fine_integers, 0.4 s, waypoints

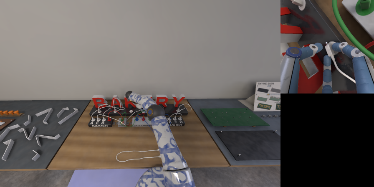R 686 74 61, 15 -59 -79, -17 77 -61, 24, tips 0 -20 146, 17 10 147, -17 10 146. Base. Camera 28 149 717, 82 -2 -58, -2 -100 0
68588,7381,6122,-3264,28798,-9765,2443,0,-2016,14631,1746,1020,14681,-1745,1030,14647,0,0,0

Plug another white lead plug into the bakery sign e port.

68611,7500,5891,-3266,28796,-9766,1116,0,-1374,14632,1062,605,14694,-1151,646,14659,0,-11,-1
